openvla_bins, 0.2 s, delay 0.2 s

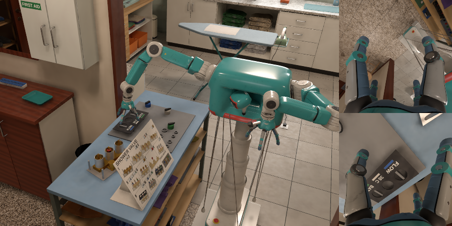R -267 24 2136, -4 83 56, -92 -24 30, 126, tips 0 -73 123, 96 0 109, 0 73 123, -95 0 109. L 441 123 1566, -2 83 55, -92 -23 31, 126, tips 0 73 123, 73 0 123, 0 -73 123, -73 0 123. Base. Camera 1348, 2 -83 -55

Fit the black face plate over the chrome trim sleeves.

128 127 129 128 128 128 255 128 128 128 128 128 128 128 128 128 128 128 128 129 127 129 128 128 128 255 128 128 128 128 128 128 128 128 128 128 128 128 96 128 128
